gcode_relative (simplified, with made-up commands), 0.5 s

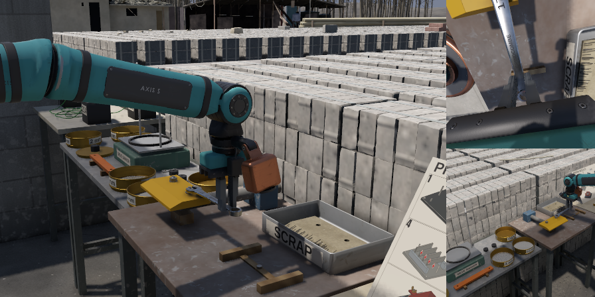R 694 106 114, 0 0 -100, 99 12 0, 16. Camera 252 -833 511, 40 88 -25, 91 -42 -1

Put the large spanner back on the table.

G91 G1 X15.1 Y7.6 Z18.5 A-0.1 B0.3 C24.2 S0.0
